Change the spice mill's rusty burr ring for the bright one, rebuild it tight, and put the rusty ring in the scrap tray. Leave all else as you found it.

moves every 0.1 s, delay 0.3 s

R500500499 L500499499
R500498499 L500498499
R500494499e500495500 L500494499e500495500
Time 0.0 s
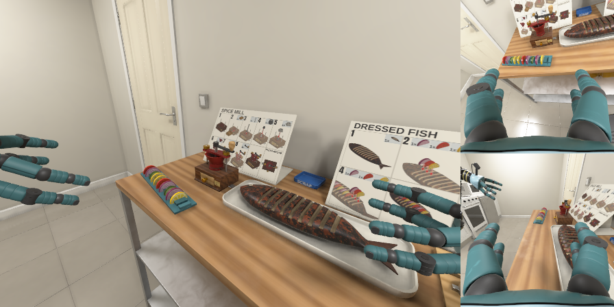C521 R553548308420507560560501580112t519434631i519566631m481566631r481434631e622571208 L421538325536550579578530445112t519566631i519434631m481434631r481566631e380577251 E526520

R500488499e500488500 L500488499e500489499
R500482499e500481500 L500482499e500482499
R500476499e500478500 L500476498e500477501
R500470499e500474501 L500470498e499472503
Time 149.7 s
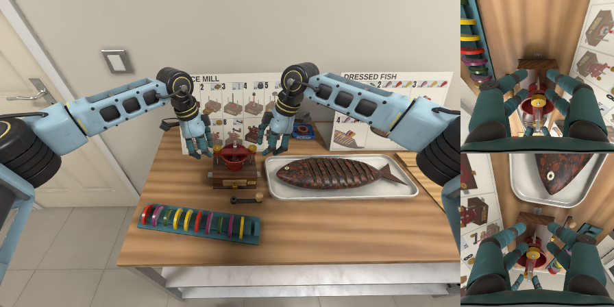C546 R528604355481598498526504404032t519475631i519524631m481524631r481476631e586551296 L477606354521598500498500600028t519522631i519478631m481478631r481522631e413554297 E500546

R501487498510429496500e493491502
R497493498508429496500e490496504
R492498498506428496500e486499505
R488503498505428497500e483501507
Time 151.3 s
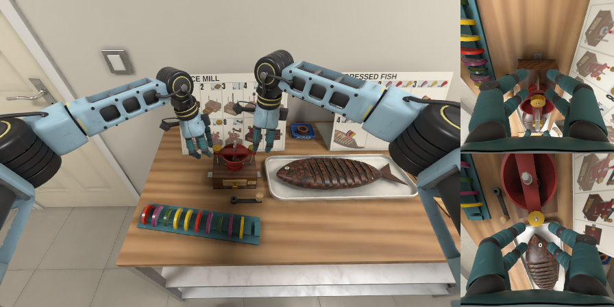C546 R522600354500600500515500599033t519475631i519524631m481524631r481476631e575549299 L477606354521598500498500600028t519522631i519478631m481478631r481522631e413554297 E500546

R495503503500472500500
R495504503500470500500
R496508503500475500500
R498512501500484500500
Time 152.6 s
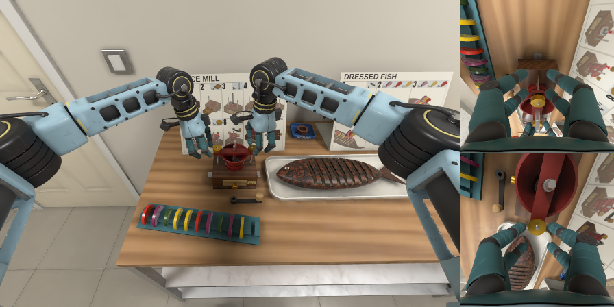C546 R520604356500600500474500596033t519475631i519524631m481524631r481476631e572551300 L477606354521598500498500600028t519522631i519478631m481478631r481522631e413554297 E500546

R501499498500501500500t500501500i500499500m500494500r500505500
hold
Rm500494500r500505500
R500500499501501500500t500500499i500499499m500494500r500505500
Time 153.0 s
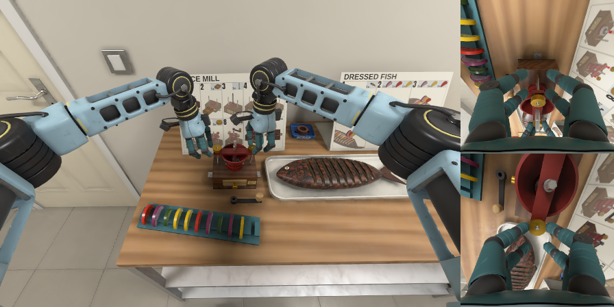C546 R520604356500600500474500597023t519481632i519520632m481517631r481482631e572551300 L477606354521598500498500600028t519522631i519478631m481478631r481522631e413554297 E500546

Rm500494500
R500500498500501500500m500494499r500505500
R500499498500501500500m500495500r500505500
Rm500496500
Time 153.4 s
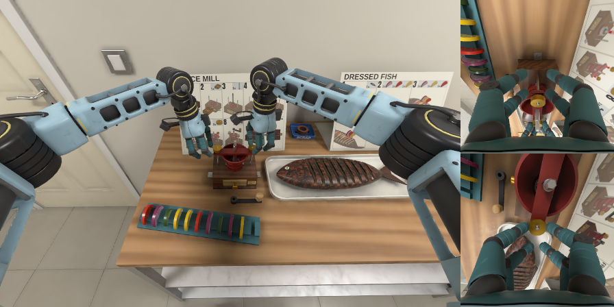C546 R520604356500600500475500597025t519480631i519521631m481510631r481488631e573551300 L477606354521598500498500600028t519522631i519478631m481478631r481522631e413554297 E500546

R500499499500501500500r500505500
Rt500507498i500489497m500490495r500510496
R501499498500501500500t500522490i500468484m500470479r500530480
Rt500533480i500454466m500457458r500542460
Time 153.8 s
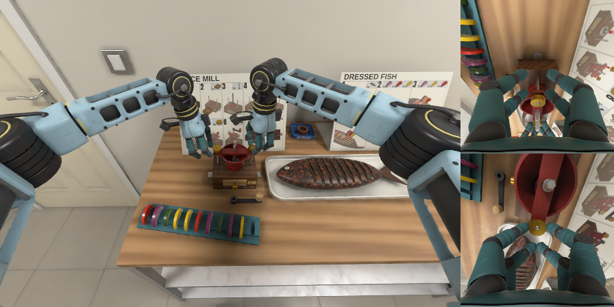C546 R520604356500600500476500597025t519480631i519521631m481506631r481491631e573551300 L477606354521598500498500600028t519522631i519478631m481478631r481522631e413554297 E500546

R500499498500501500500t500536477i500451459m500456452r500544454
hold
R500499499500501500500
Rt499534479m500456453
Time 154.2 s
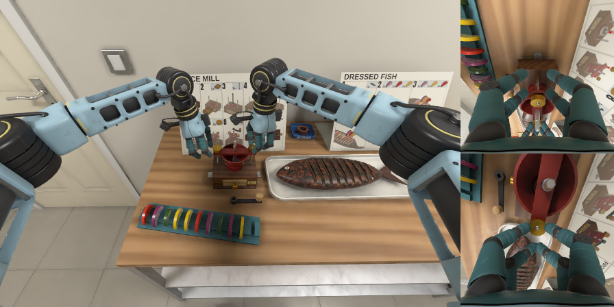C546 R520604356500600500477500597019t519483629i519518630m481503630r481495630e573551300 L477606354521598500498500600028t519522631i519478631m481478631r481522631e413554296 E500546

hold
R500499499500502500500
R501499498500508500500
R501499497500514500500
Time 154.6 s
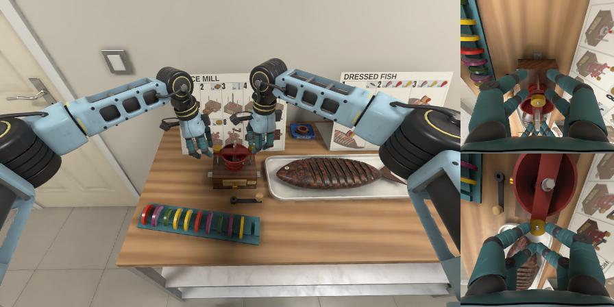C546 R520604356500600500478500598019t519483630i519518630m481503630r481495630e573551300 L477606354521598500498500600028t519522631i519478631m481478631r481522631e413554297 E500546

R501499496500519500500
R501499495500521500500
R501499495500521501500
R501499495500521501500
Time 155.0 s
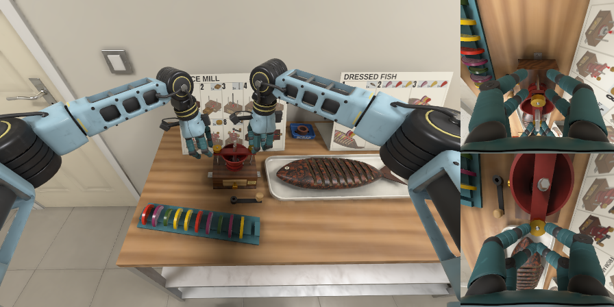C546 R520604355500600500488500599019t518483630i519518630m481503630r481495630e573551300 L477606354521598500498500600028t519522631i519478631m481478631r481522631e414554297 E500546

R501499495500522500500
R500498495500522500500
R500498495500522500500
R500499495500520500500
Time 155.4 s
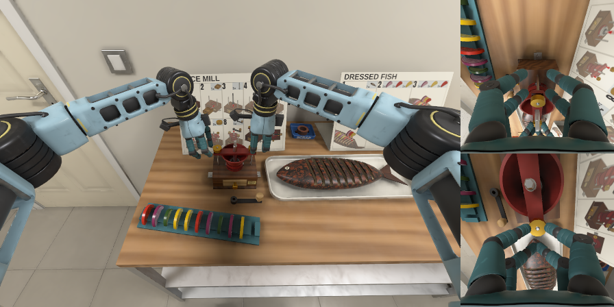C546 R520604354500600500514500599018t517484629i519518630m481503630r481495630e575551300 L477606354521598500498500600028t519522631i519478631m481478631r481522631e414554297 E500546

R500499496500514500500
hold
hold
hold
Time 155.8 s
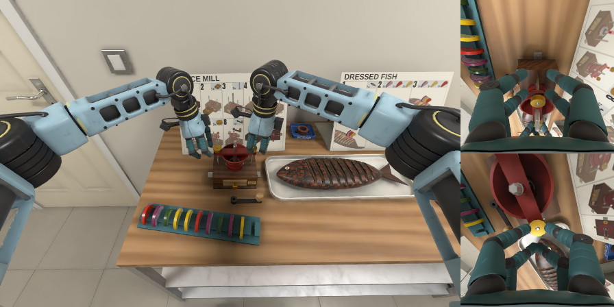C546 R520604353500600501538499593018t517484629i519518630m481503630r481495630e575551299 L477606354521598500498500600028t519522631i519478631m481478631r481522631e414554296 E500546

hold
Rt501519491i499470484m500472480r500527481 Lt500503500i500498500m500498500r500503500
R501498498t499500500i500500501m500499500r500499500
Rt500498500i500502500m500502500r500498500 Li500498500
Rt500496500i500504500m500504500r500497500
Rt501490500i500509499m500515500r500486500
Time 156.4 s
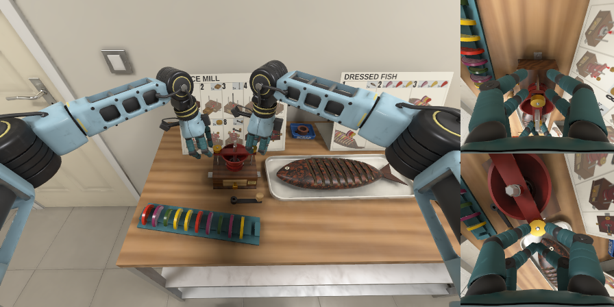C546 R519604353500600500541499591019t517483630i519519630m481504630r481494630e575551299 L477606354521598500498500600030t519523631i519477631m481477631r481523631e414554296 E500546

Rt501489501i500510500m500519500r500484500
Rt501495501i500505500r500486500
R500500499t501501501i500499500m500510500r500492500
R500500499500501500500
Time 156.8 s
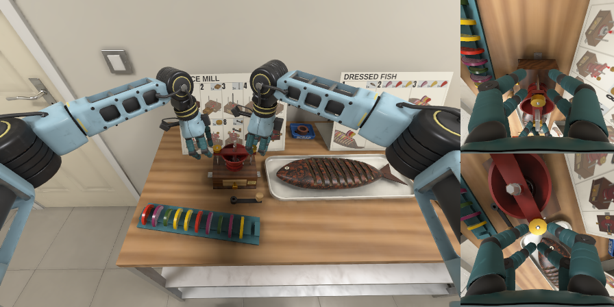C546 R519604353500600500541500591029t517478630i519523631m481509631r481489631e575551300 L477606354521598500498500600033t519525631i519476631m481476631r481525631e413554297 E500546

hold
hold
hold
L500498499501506500500
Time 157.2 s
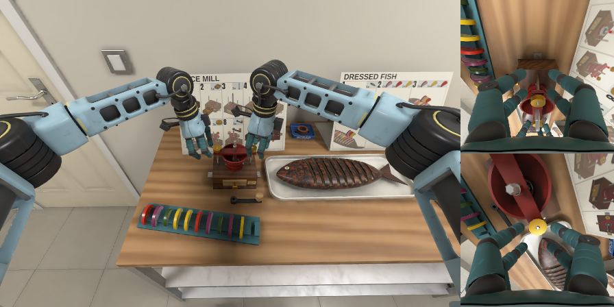C546 R519604353500600500541500591038t519474631i519527631m481525631r481475631e575551300 L477606354521598500498500600033t519525631i519476631m481476631r481525631e413554297 E500546

L499495499503516501500
R501495498 L497491499505532502500
R501487497500501501500 L496486499508549504500
R507482490504508503500 L495483499510561504500e507490502
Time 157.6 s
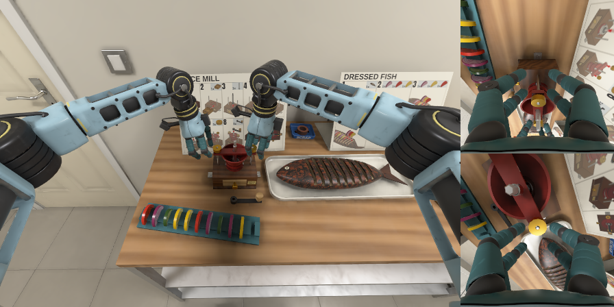C546 R519604353500600500542500591036t519474631i519526631m481526631r481475631e575551300 L477606354521598500502499600033t519525631i519476631m481476631r481525631e413554297 E500546

R517483477510520506500 L495481499511567505500
R526488463515532509500 L495482499511570505500
R530495451519541513500 L498484498510571504500
R524504448519543514500 L502489498509571504500
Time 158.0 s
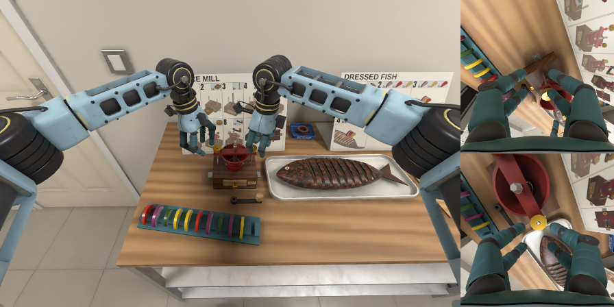C546 R521601351498600503547498588036t519474631i519526631m481526631r481475631e577550299 L475602354517599498557492582033t519525631i519476631m481476631r481525631e415553297 E500546

R513516451518540513500 L506496498507571504500
R500529458515534511500 L509502499505571504500
R489540464512529509500 L511505499504572504500
R482545467511526509500 L513506499504572503500
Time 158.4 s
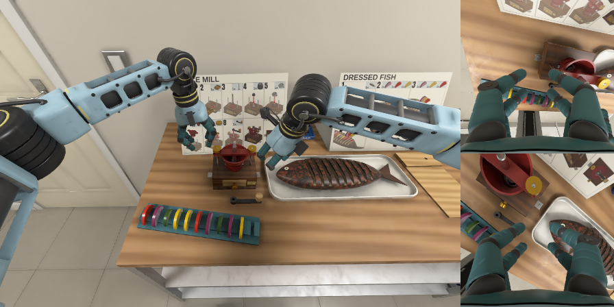C546 R529600337492596528582490557036t519474631i519526631m481526631r481475631e599550287 L474597354510599499599490510033t519525631i519476631m481476631r481525631e416550298 E500546

R480547467511525508500e482524515 L513506498504571503500
R481541470510522508500 L512506497503564503500
R484533475508517506500 L510505497503552503500
R489521483506511505500 L506503498502535502500
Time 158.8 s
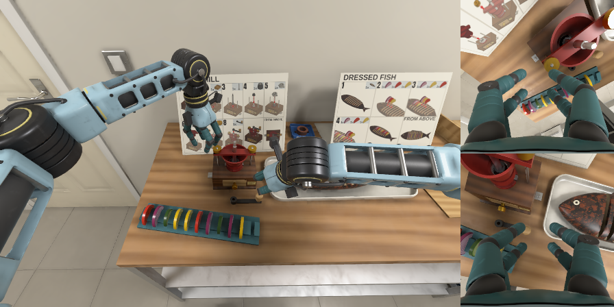C546 R526613325495589546597494523036t519474631i519526631m481526631r481475631e604556284 L478599354504600498572496431033t519525631i519476631m481476631r481525631e423551300 E500546

R494511491503506502500 L503501498501519501500
hold
hold
hold
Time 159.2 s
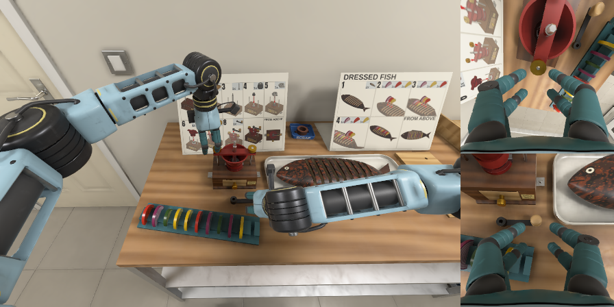C546 R521624318499584554600500503036t519474631i519526631m481526631r481475631e598564288 L482601354500600500522500403033t519525631i519476631m481476631r481525631e427551300 E500546

hold
hold
hold
R500500500
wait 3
R499508504 L501502498500490500500
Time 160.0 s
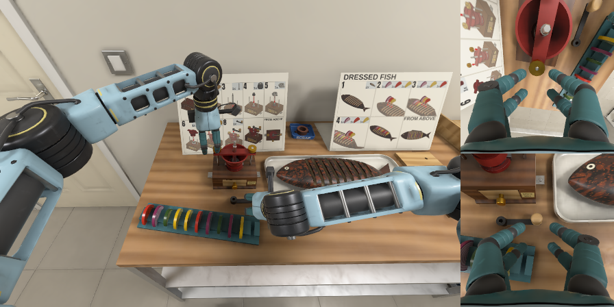C546 R521624317499584555600500502036t519474631i519526631m481526631r481475631e597565289 L482601354500600500519500402033t519525631i519476631m481476631r481525631e427551300 E500546

R499517509 L502505496500481500500
R499523513 L503510496500480500500
R500523514 L502513497500485500500
R500516509 L501511498500492500500
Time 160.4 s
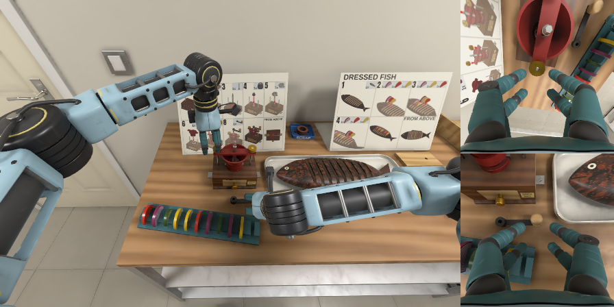C546 R521626319499584554600500502036t519474631i519526631m481526631r481475631e597565289 L482601353500600500525500403033t519525631i519476631m481476631r481525631e427551301 E500546

R500508504
hold
hold
hold
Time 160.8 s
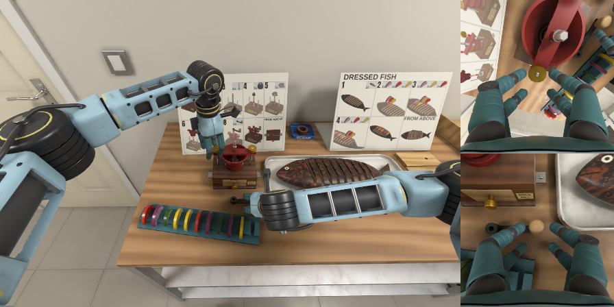C546 R521633323499584554600499502036t519474631i519526631m481526631r481475631e595568289 L483605353499600499541499409033t519525631i519476631m481476631r481525631e427553300 E500546

Lt500495500i500506500m500505500r500494500
hold
Lt500495500m500505500r500494500
Lt500495500m500505500r500494500
L499499498501501500500t500499500i500501500m500505500r500494500
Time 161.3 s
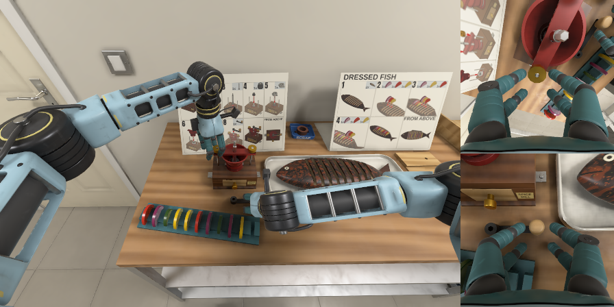C546 R521634323499584555600500502036t519474631i519526631m481526631r481475631e595569289 L483605353500600499541500409028t519522631i519478631m481478631r481522631e427553301 E500546

Lm500505500r500494500
L499500499500501500500t500501499i500501499m500505500r500494499
L500500499500501500500m500505500r500494500
Lm500505500r500495500
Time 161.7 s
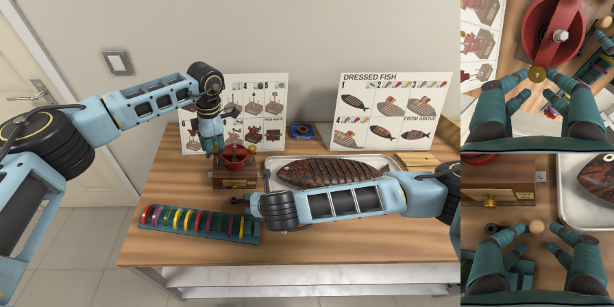C546 R521634323499584555600500502036t519474631i519526631m481526631r481475631e595569289 L483605353500600500540500409024t519520632i519479632m481484631r481515631e426553301 E500546

L500499498500501500500m500505500r500495500
Lt500501500m500505500r500495500
L499499499500501500500i500501500m500505500r500496500
Lm500503500r500499500
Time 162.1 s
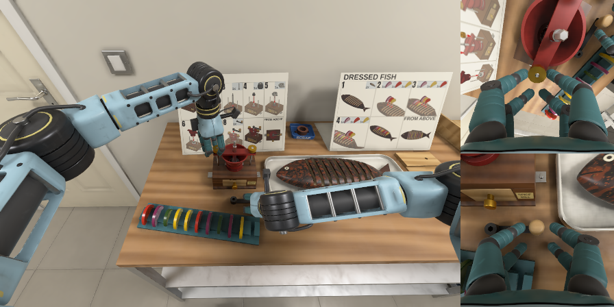C546 R521634323499584555600500502036t519474631i519526631m481526631r481475631e595568289 L483605353499600500540500408025t519521631i519479631m481489631r481509631e427553301 E500546

L499499499500501500500t500486495i500523491m500520488r500479488
Lt500472486i500541474m500537470r500463469
L500499498500501499500t500465478i500550458m500544453r500455452
L500499498i500548459m500543455
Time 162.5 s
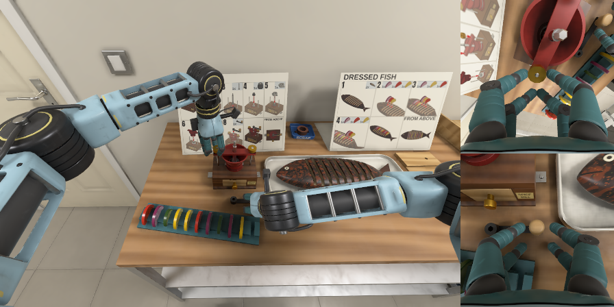C546 R521634323499584555600500502036t519474631i519526631m481526631r481475631e595568289 L483605353499600500539500408025t519521631i519480631m481493631r481506631e427553301 E500546

L500499498500501500500i500548459
L500499499500501500500t500467480
L500498499500501500500
hold
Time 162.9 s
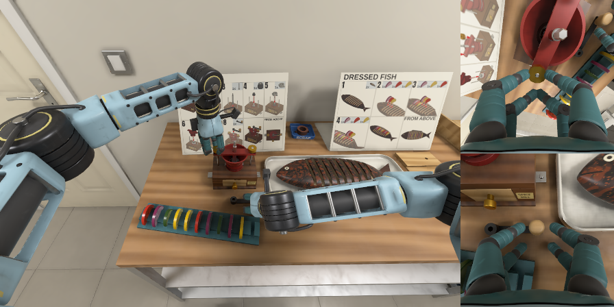C546 R521634323499584555600500502036t519474631i519526631m481526631r481475631e595568289 L483605353500600500538500407019t518517629i519482630m481495630r481504630e426553300 E500546

L500499499500502500500
L499499499500506500500
L499499500500511500500
L499499501500515499500
